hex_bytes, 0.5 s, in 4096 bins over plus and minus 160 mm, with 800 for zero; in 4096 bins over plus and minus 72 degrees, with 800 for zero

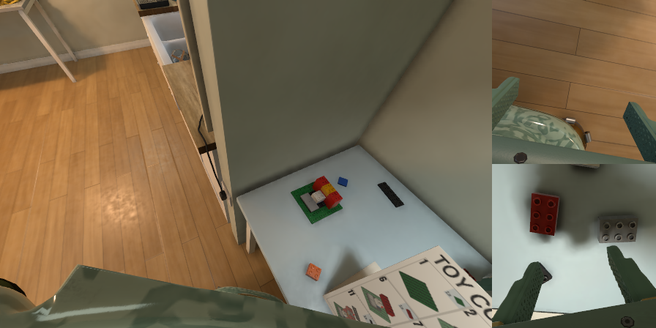R 581 542 7, 0 100 0, 70 0 -72, 68. L -331 849 -145, -33 93 -15, -40 0 92, 110. Base. Camera 1362, 0 81 59, 100 0 0

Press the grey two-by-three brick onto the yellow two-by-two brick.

83AAA49D97FE7FB90862A800800800800800800000800800800
